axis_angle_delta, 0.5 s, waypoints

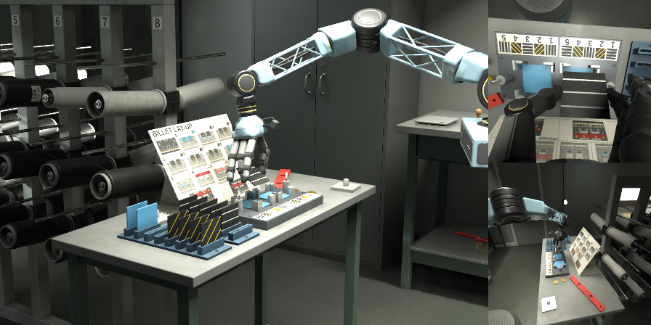R 793 -15 990, -19 8 -98, 38 93 0, 79, tips 0 -24 175, 30 107 170, 0 77 180, -30 107 170. Base. Camera 392 2115 1509, 20 -95 -22, -98 -20 0

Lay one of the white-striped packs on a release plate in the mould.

position: -0.4 -0.1 -2.9; rotation: -0.54 0.69 -0.48 1.0; gripper: 6.4; thumb: 0.0 1.2 -0.4; index: 0.0 0.1 0.0; middle: 0.0 -2.0 0.4; ring: 0.0 0.1 0.0
base: 0.0 0.0 0.0
